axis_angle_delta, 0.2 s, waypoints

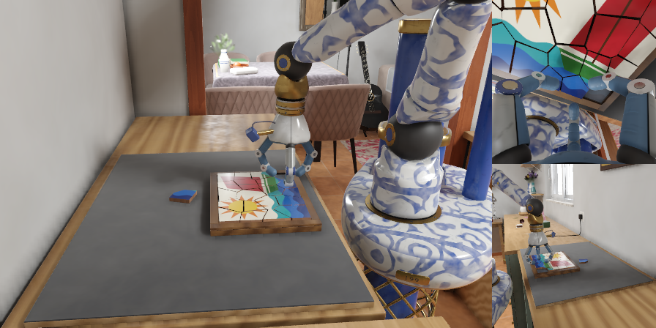R 159 -241 46, 0 -2 -100, -92 -39 1, 48, tips 0 -32 133, 28 16 133, -28 16 133. Base. Camera 941 0 407, -85 -37 -37, -39 92 0

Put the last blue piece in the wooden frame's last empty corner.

position: 4.0 -7.1 0.8; rotation: 0.05 -0.16 0.99 18.6; gripper: 4.8; thumb: 0.0 0.0 0.0; index: 0.0 0.0 0.0; middle: 0.1 0.0 0.0
base: 0.0 0.0 0.0
